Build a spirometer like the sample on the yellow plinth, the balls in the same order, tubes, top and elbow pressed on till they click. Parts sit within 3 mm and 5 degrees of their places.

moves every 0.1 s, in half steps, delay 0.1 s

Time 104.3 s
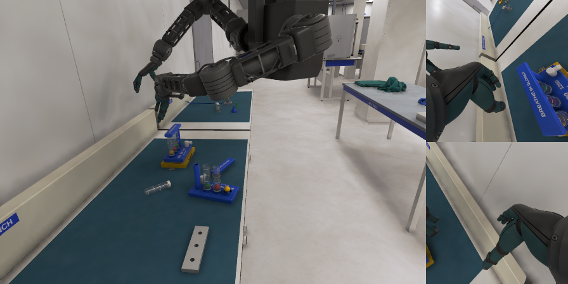C522 R406556582499600500406500466096t515488623i521606624m504606625r487607622e489453629 L427586541462592497507500400037t515480625i524427625m506427625r490460566e498530447

L498508458501496497500
L499518441500494493500
L497528413502486484500
L496534394503480479500
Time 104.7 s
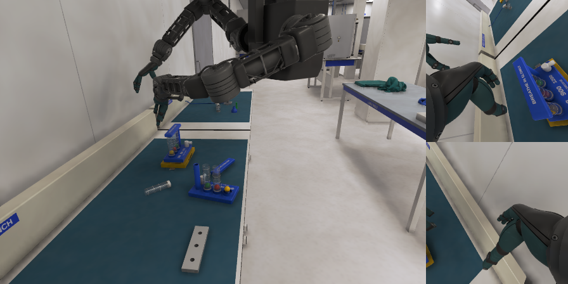C522 R406556582499600500406500466096t515488623i521606624m504606625r487607622e489453629 L427588533464593497509500400056t515489625i524418625m506417625r490460566e500531441

L496538382505476475500e528510441
L497542384507474474500e526510446
L496540382507474474500e528512452
L496540382508474473500e530514458
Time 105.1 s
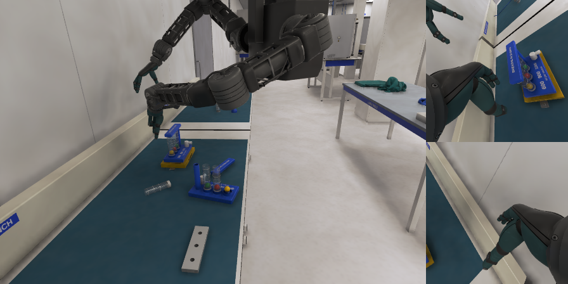C522 R406556582499600500406500466096t515488623i521606624m504606625r487607622e489453629 L427596509481598495525500403057t515489625i524417625m506417625r490460566e506534429

L495540381509474474500
L495544381510474476500
L497546384510474476500
L496546390512476478500
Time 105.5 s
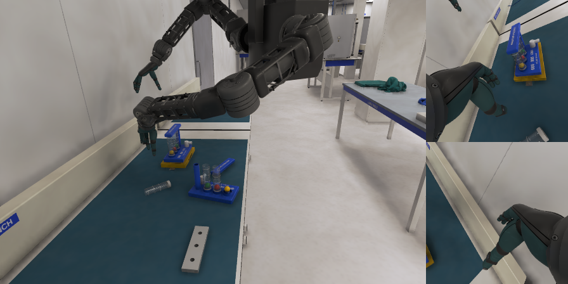C522 R406556582499600500406500466096t515488623i521606624m504606625r487607622e489453629 L427605485500600500543500410057t515489625i524417625m506417625r490460566e512537422

L495544407510480483500
L498542425508486487500
L500540450504492492500
L499536469502496496500
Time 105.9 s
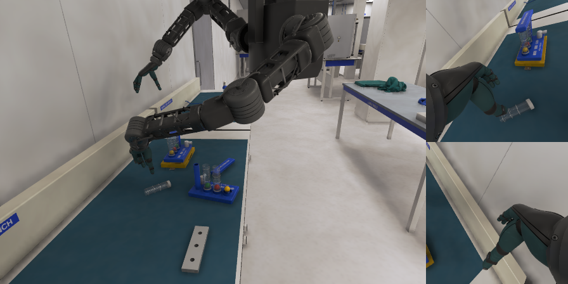C522 R406556582499600500406500466096t515488623i521606624m504606625r487607622e489453629 L427614465513599509556500417057t515489625i524417625m506417625r490460566e515541421

L498534487
L499528496
L500516500
L500506500498498501500
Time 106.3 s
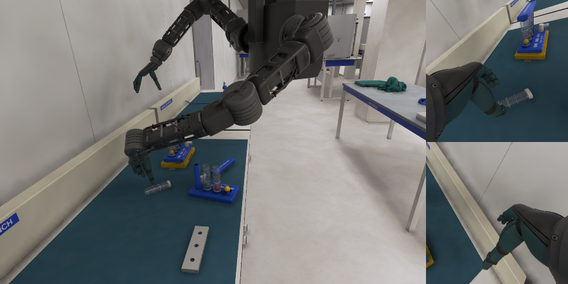C522 R406556582499600500406500466096t515488623i521606624m504606625r487607622e489453629 L427621461515598511557500418057t515489625i524417625m506417625r490460566e514543425

L499500498
Le497492495
hold
hold
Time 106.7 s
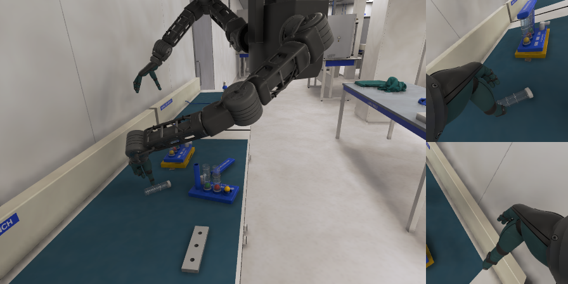C522 R406556582499600500406500466096t515488623i521606624m504606625r487607622e489453629 L427622461515598510558500418057t515489625i524417625m506417625r490460566e514543425

Lt500494500i500505500m500505500
hold
Lt500498500i500501500m500501500
Lt500495499i500502500m500502499r500500499
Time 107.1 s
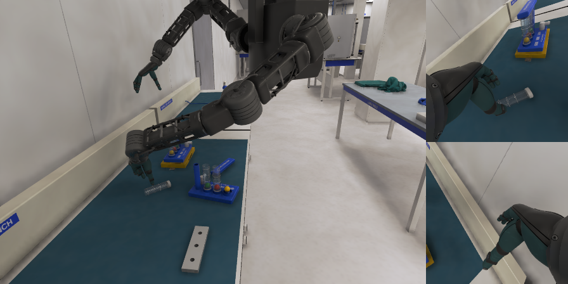C522 R406556582499600500406500466096t515488623i521606624m504606625r487607622e489453629 L427622460514598510558500418049t515485625i524421625m506421625r490460566e514543424

L500502500t500501500i500501500m500501500r500500501
L501512497500502500500t500496500i500503500m500503500r500500499
L501522497500504500500t500501500i500501500m500501500r500500501
L502534496500506500500
L499538496500506500500
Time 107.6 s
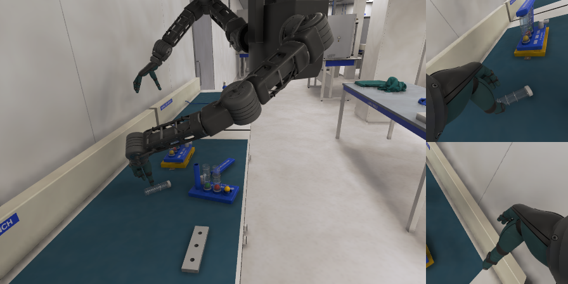C522 R406556582499600500406500466096t515488623i521606624m504606625r487607622e489453629 L427624460515598510557500418044t515482624i524423625m506423625r490460566e513543426

L501536497
L500528500
L502522499
L499518498
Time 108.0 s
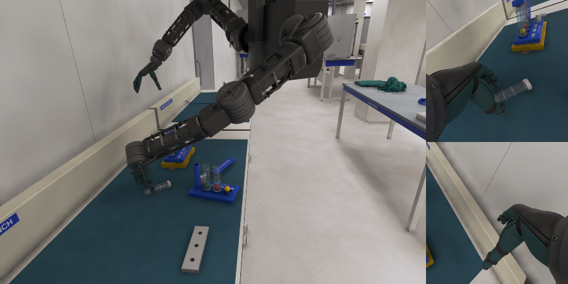C522 R406556582499600500406500466096t515488623i521606624m504606625r487607622e489453629 L427631460515598510554500416046t515484624i524423625m506423625r490460567e510545435

L500510500
hold
hold
hold
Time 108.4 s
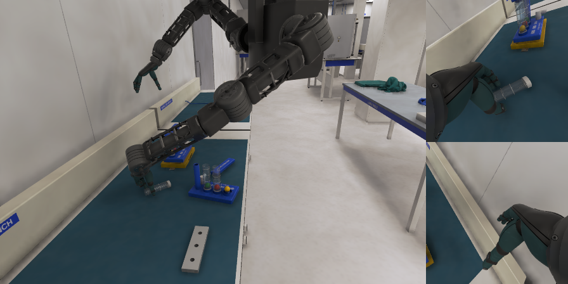C522 R406556582499600500406500466096t515488623i521606624m504606625r487607622e489453629 L427634459515598510554500416046t515484624i524423625m506423625r490460567e508545438

hold
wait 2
L502500499
hold
hold
